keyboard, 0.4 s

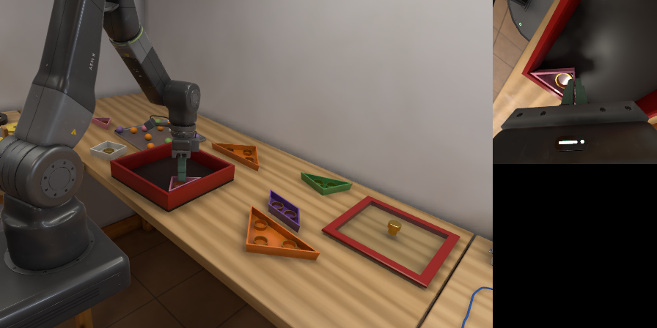R -138 482 877, 1 100 -10, -10 10 99, 2. Base. Camera 538, 4 44 90, 100 -9 0

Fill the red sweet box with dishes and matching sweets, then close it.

> d1 f19 s2 z15
